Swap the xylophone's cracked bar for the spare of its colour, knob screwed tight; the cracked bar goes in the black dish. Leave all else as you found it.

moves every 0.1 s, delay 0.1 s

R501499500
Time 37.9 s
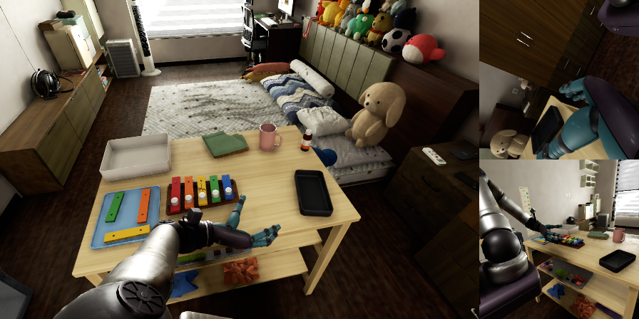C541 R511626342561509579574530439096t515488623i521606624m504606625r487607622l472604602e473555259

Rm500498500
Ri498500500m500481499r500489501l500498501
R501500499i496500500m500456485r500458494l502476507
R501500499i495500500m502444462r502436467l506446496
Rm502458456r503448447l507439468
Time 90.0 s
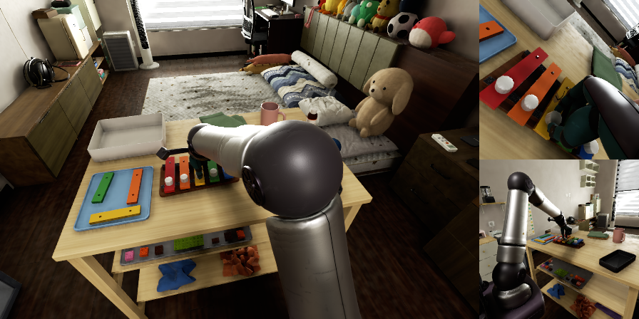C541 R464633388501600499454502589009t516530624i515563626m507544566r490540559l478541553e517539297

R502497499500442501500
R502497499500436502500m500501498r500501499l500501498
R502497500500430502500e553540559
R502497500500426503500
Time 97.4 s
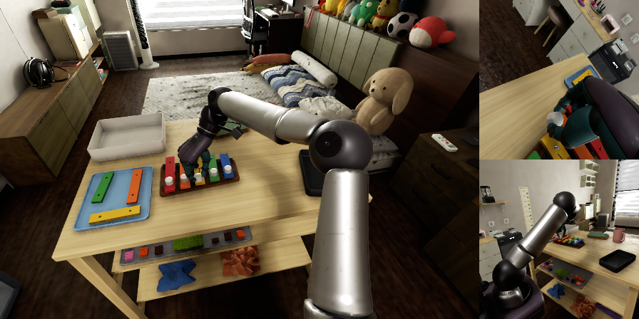C541 R467625371500600501418500442009t516529624i516562625m506545563r490543556l478542551e544554322

R506538477
R504545489
R502546495
R502537497
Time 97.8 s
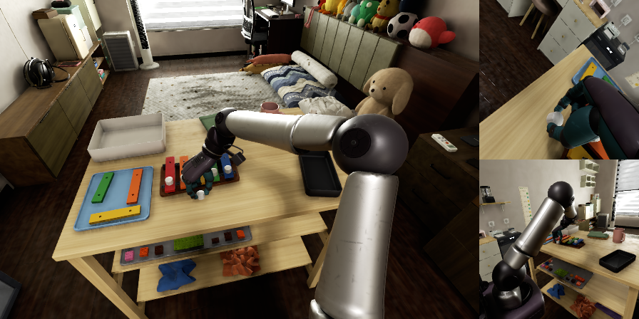C541 R469636364500600500412500453009t516529624i516562625m506545563r490543556l478542551e547553321

R501527498
R501517498
R501511499
hold
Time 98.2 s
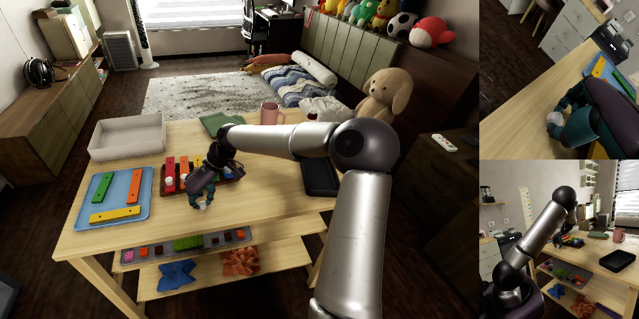C541 R469645363500600500412500453009t516529624i516562625m506545563r490543556l478542551e547555323

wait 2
Rt501508498i501492498
Rt500503499i500497499
Rt500499500i500501500
Rt500497500i500503500
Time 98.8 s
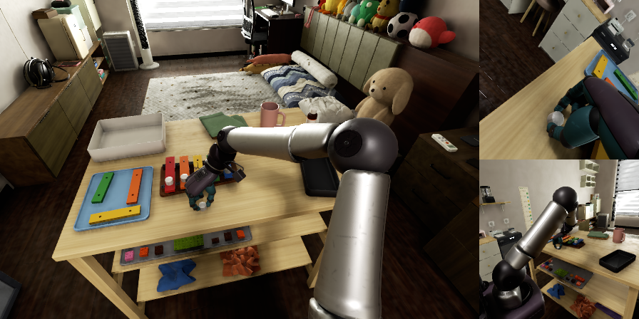C541 R469646364500600500412500453010t516529624i515563625m506545563r490543556l478542551e547556323

Rt500495500i500505500
Rt500492500i500509500m500499505r500498504l500499503
R500499499t499496501i500506500m500499506r500499504
Rm500500506r500498507l501498506
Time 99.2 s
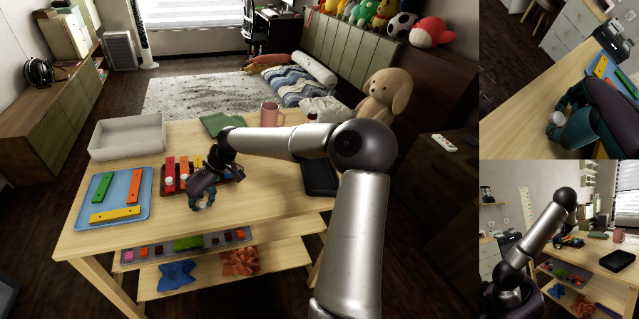C541 R469646364500600500412500453020t516523624i515570626m506544565r490542558l478541552e547556323

Rm500500506l501499503
Rm500500505r500500504
R501496499m500499504r500500502l500500502
R501486499m500500502r500500502
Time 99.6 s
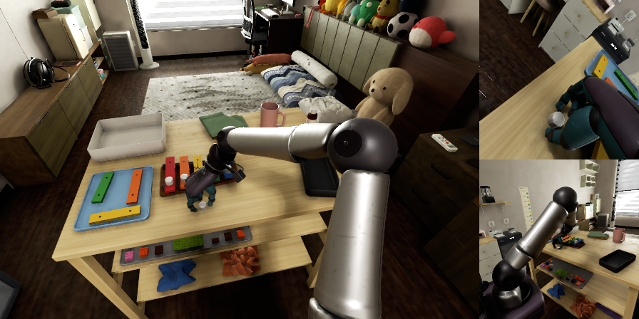C541 R469646364500600500412500453020t515522625i516572625m506544573r490541564l479540556e547556323

R501472499
R501455500r500500502l500500502
R500443502502501500500
R498447514507504502500l501500501
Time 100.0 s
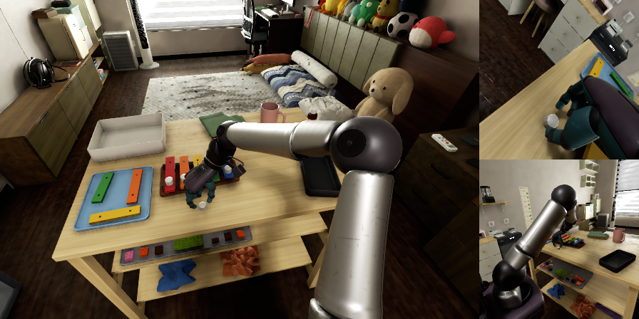C541 R469638364500600500412500453020t515522625i516572626m506544574r490540566l478539559e547552319

R495458527512507503500l501500501
R493476540517510505500
R492489547519512506500
R492497550521512507500
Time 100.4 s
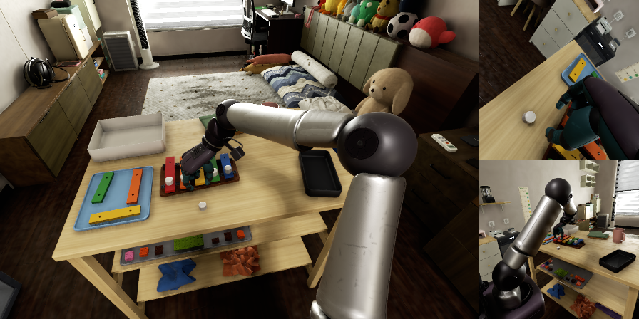C541 R467625372497599512409502459020t515522625i516572626m506544574r490541567l479539560e546549316

R491500551522512508500
R491503551522512508500
R492506549521512509500
R494513538516509507500
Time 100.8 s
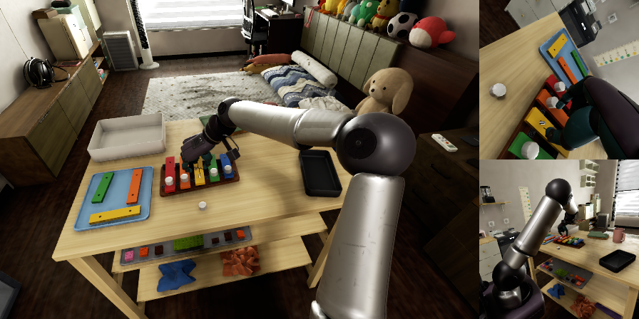C541 R464625389493594534404503472020t515522625i516572626m506544574r490541567l479539560e546550317

R497519526511506505500
R499517513
hold
hold
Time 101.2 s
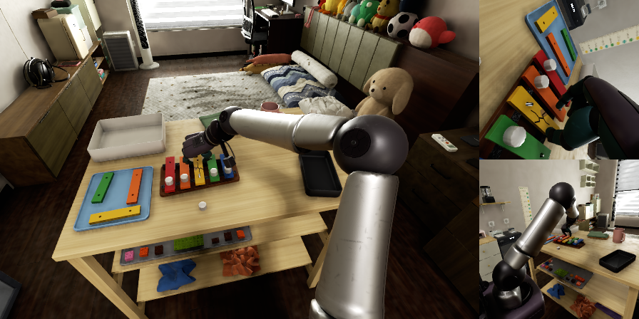C541 R462630398490589545402500479020t515522625i516572626m506544574r490541567l479539560e547553320

R501501499
hold
hold
R500507499
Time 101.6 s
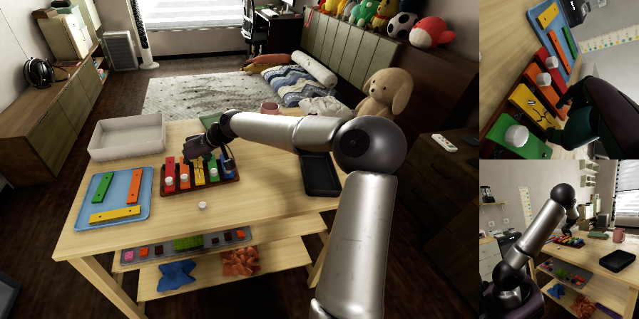C541 R462631398490588546402500479020t515522625i516572626m506544574r490541567l479539560e547553320

R500514499
R500518499
R501517499
R501513499
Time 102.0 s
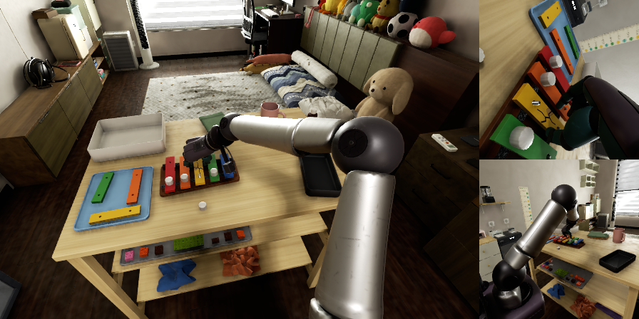C541 R462635398490589545402500479020t515522625i516572626m506544574r490541567l479539560e547555322

R501510499
R501507499
hold
hold
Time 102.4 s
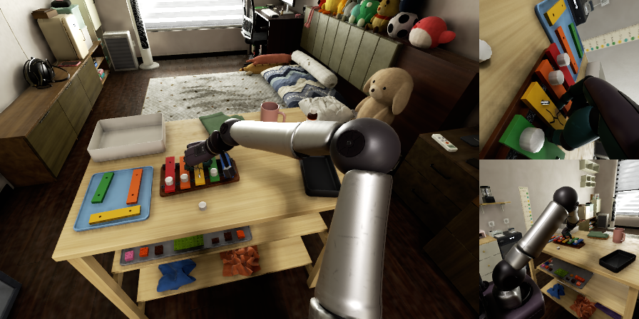C541 R462638398490588546402500479020t515523625i516571625m506544574r490541567l479539560e548556323

Rt500506500i500495500
hold
Rt500506500
Rt500504499i500497499r500500499
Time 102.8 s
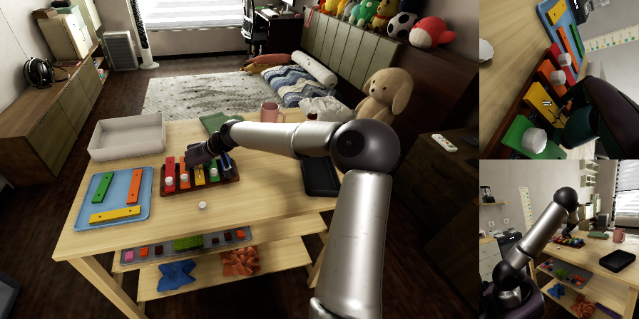C541 R462639398490589546402500479016t515526625i515569626m507544574r490541567l479539560e548556323

Rt501508498i501492498m500500498r500500497l500500498
Rt501512497i501488497m500500497
Rt501512497m500500497r500500497l501500497
Rt501513497i501487497m500500497r500500497
Rm500500497l501501497
Ri502488497m500500497r500500497
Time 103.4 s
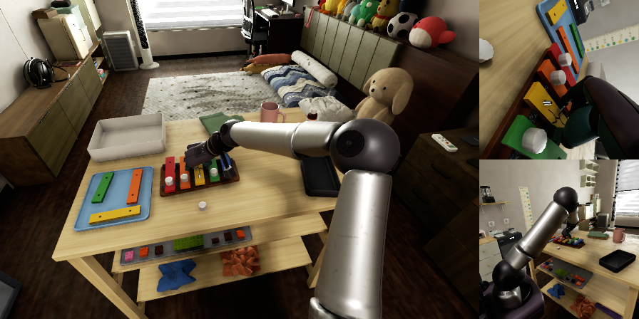C541 R462639398490589546402500479014t515527625i515568625m507544569r490540562l479540556e548556323

hold
Rm500500497r500501497l500500498
hold
R501498499
R501494499m500500497r500501497l500501498
R501489499
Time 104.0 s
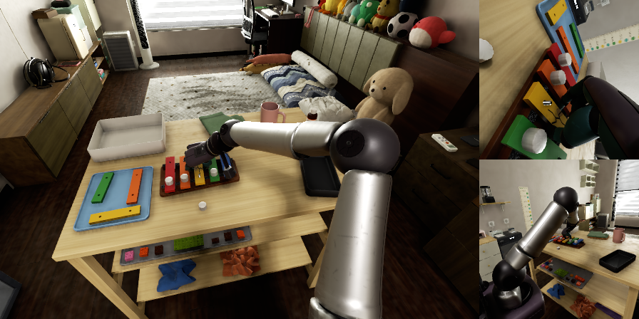C541 R462638398490589546402500479014t515527625i515568625m507544565r490541558l479540553e548556323

R501485500
R501483499
R501481500
R502477499
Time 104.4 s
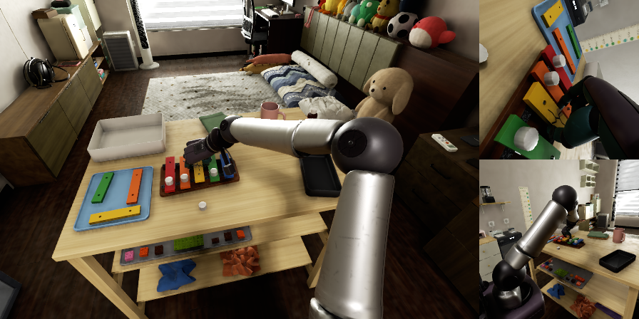C541 R462634398490589545402500479014t515527625i515568625m507544563r490542556l478541551e548554322

R512471500500501500500m500501499r500501499l500501499
R524467499500502500500
R543474500500503500500
R558484500500504500500
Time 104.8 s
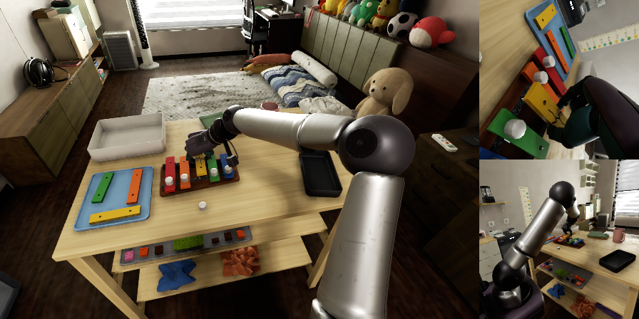C541 R468625398491588546402500480015t515527625i515568625m507545562r490543556l478542551e550550317

R568494500500505500500
R573499501500506500500
R574501500500506500500
R575502500500505500500
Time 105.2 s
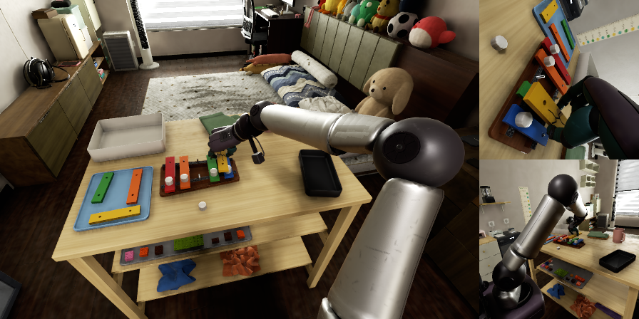C541 R488624399494588546401500486015t515527625i515568625m507545562r490543555l478542551e561548310

R575502500500505500500e530498478
R575502500500505500500
R575502500500506500500
R574502500500506500500
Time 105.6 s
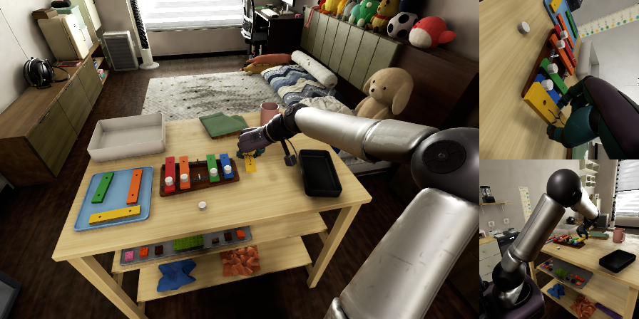C541 R511625399496588547400500492015t515527625i515568625m507545562r490543555l478542551e570548303

R574502500499506500500
R574502500500505500500
R575502500500505500500
R575502500500505500500
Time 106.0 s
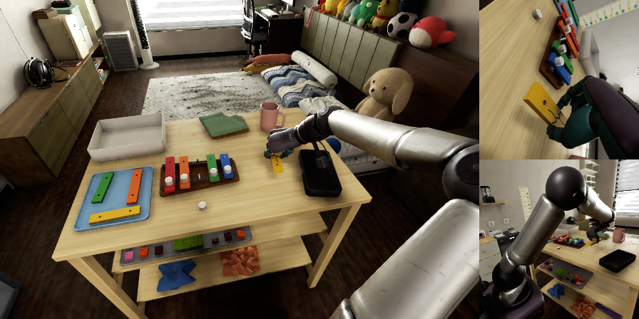C541 R534626400498588547400500497015t515527625i515568625m507545562r490543555l478542551e578550298

R575502500500506500500
R573504500500506500500
R570509500500506499500
R563516500500505499500
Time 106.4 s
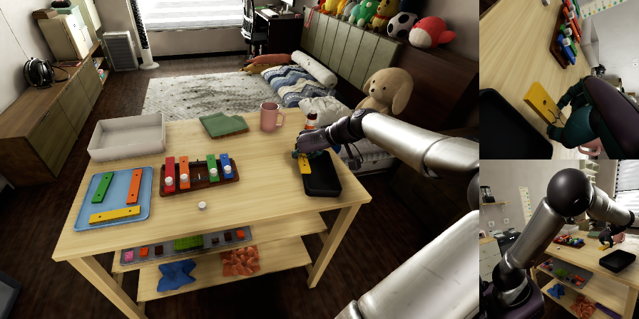C541 R556627400501588547400499503015t515527625i515568625m507545562r490543555l478542551e585553295

R547522499
R530526499
R515520499
hold
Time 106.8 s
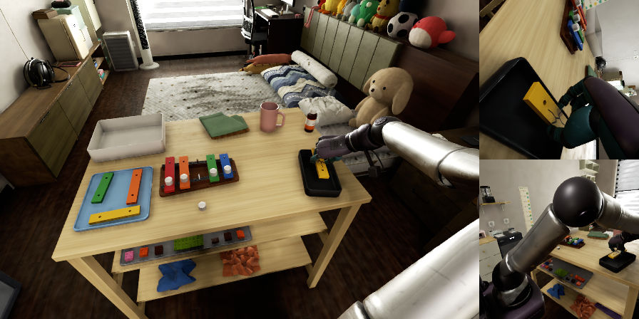C541 R569634400503588547400500506015t515527625i515568625m507545562r490543555l478542551e590558295

hold
hold
hold
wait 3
R499499499
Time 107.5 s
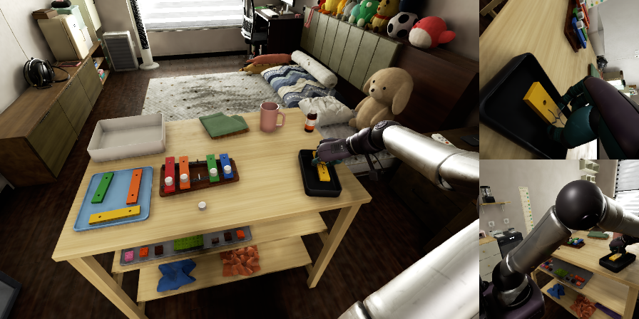C541 R569635400503588547400500506015t515527625i515568625m507545562r490543555l478542551e591558295

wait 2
R499510499
R499520499
R499527499
R499526499
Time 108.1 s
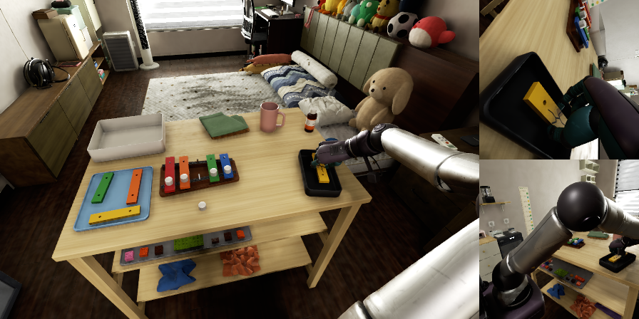C541 R569640400503588546400500506015t515527625i515568625m507545562r490543555l478542551e592560296

R499520499
R499514499
hold
hold
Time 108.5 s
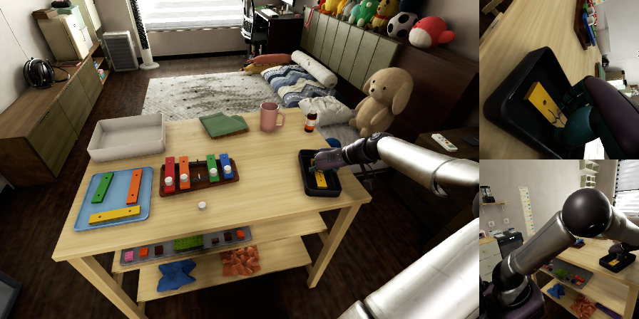C541 R569645400503588547400500506015t515527625i515568625m507545562r490543555l478542551e593562297

hold
R500501499t502510498i501491498
Rt501503499i501497499
Rt500499500i500501500
Rt500497500i500503500
Rt500495500i500505500
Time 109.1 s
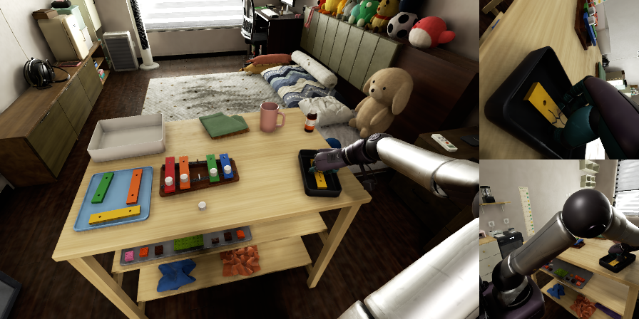C541 R569645400503588547400500506017t514525625i515569625m507545562r490543555l478542551e593563297

Rt501493500i500507500m500499505r500500503l500498503
Rt501493500i500508501m500499506r500499504l500499503
Rt502494500i500507501m500500506r500498507l501498506
Ri500506501m500500506r500499503l500499503
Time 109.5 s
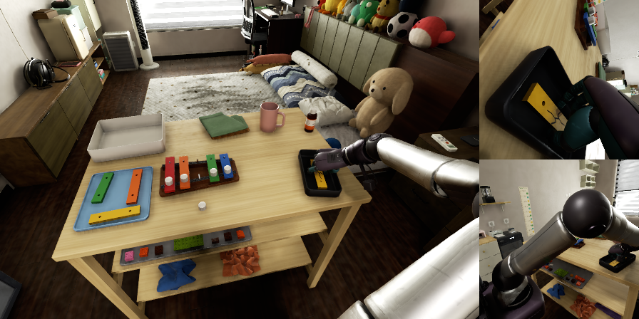C541 R569646400503588547400500506025t514519625i515574625m507544567r490542559l478541553e593563297

Rm500500506r500500502l501498504
R499498499t502499500r500500502l501499503
R499487499t501500500i501501500r500499505l501500503
R499473499t501506499i501494499r500499503
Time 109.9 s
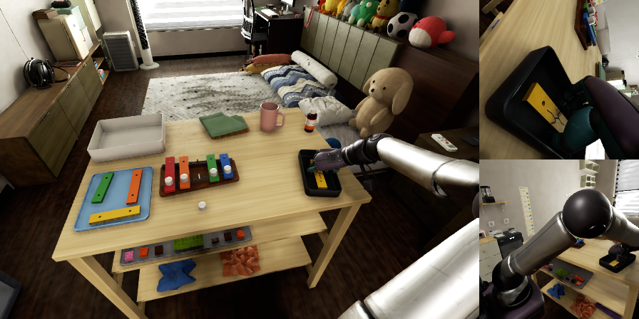C541 R569645400503588547400500506029t515517624i515578626m507544573r490541563l479539558e593562297

R495454498500499500500t500511498i501488498m500500497r500500499l500501499
R488442496500497499500t500513498i501486498l500500497
R472443492499492498500t499498501i499502501m499500501r500500501l500500501
R456451487497487496500i499506501l500500502
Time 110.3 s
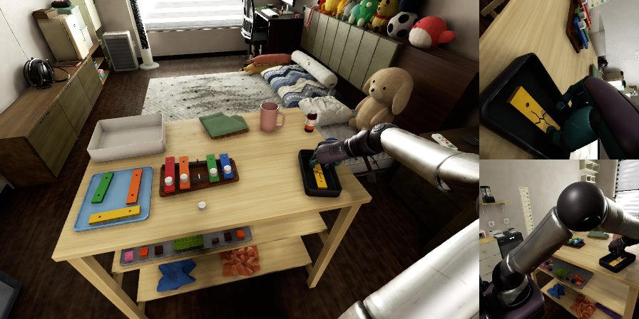C541 R567633400503588547400501505012t516528623i516566624m507544571r490541563l479540557e589556294

R441467483496482495500l500500502
R432480481496479494500m500500501
R428490480496478493500i500501500e472486511
R427494480496477493500e472489513
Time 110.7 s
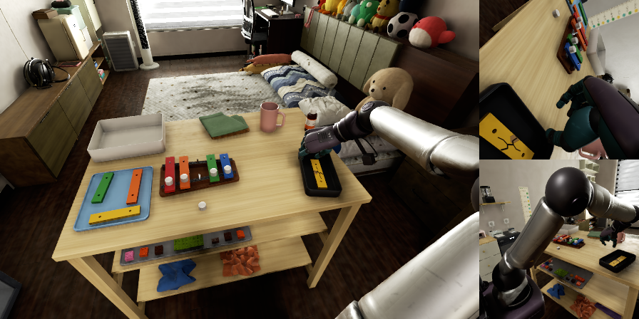C541 R553623396500590544401505490023t514520625i515573625m506544574r490540566l479539559e583551294

R426496479496477494500
R426497479496476495500
R426497479497476495500
R426497479497476496500
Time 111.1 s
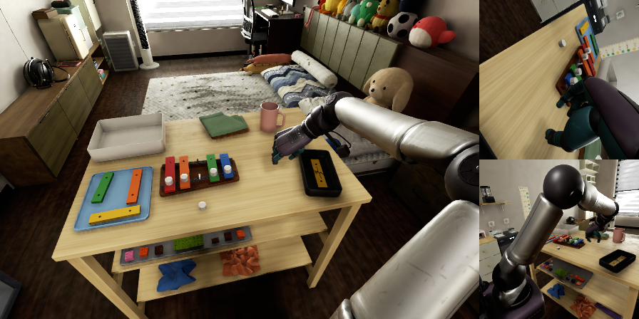C541 R528621389495592539408511462024t514520625i515574625m506544574r490540566l479539559e573548300

R427497479497476497500
R427498479496476498500
R427498480496476499500
R427499480496475499500t501502500
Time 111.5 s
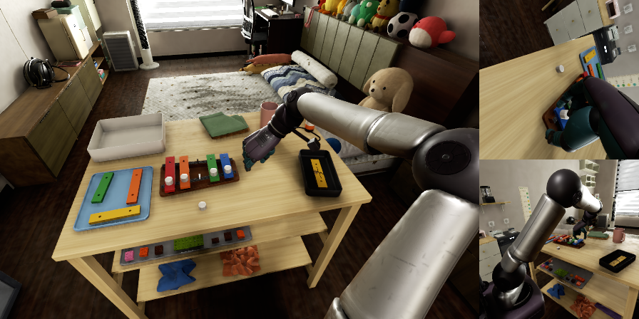C541 R505621383489593534421512440024t514520625i515574625m506544574r490540566l479539559e565549308

R427499480496475500500t501506499i500495499m500500499r500500499
R427499480496475502500t501501500i499500500m500499500r500500501
R427499480496475503500t500504499i500496499m500500499r499500500
R428500480496475504500t500498500i500500501m500500501r500500501
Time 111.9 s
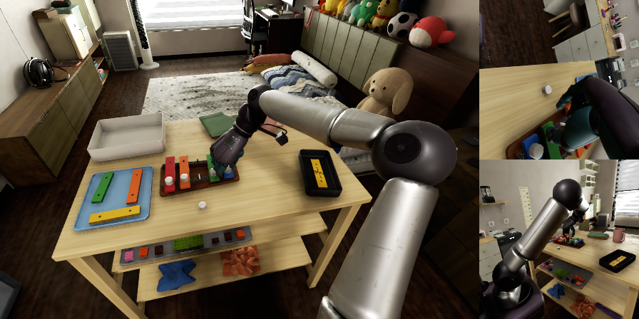C541 R482620377481595526439509421020t515523624i515572625m506543574r490540566l479539559e556554319

R428501480496475506500
R429501480496475507500
R430501480497475508500
R431502481497475509500
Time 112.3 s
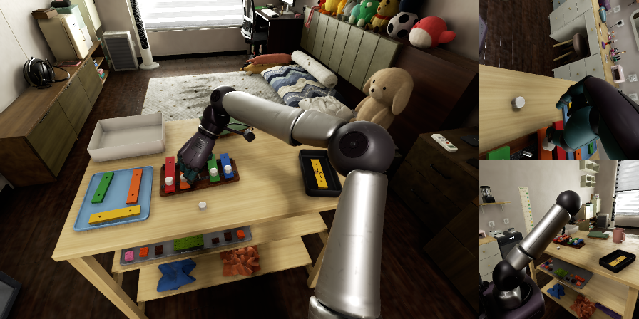C541 R460621370470594515462503407021t515522624i515572626m506543574r490540566l479539559e543563330

R431502481498475510500
R432502481498476511500
R432502481499476512500
R432503481499477513500
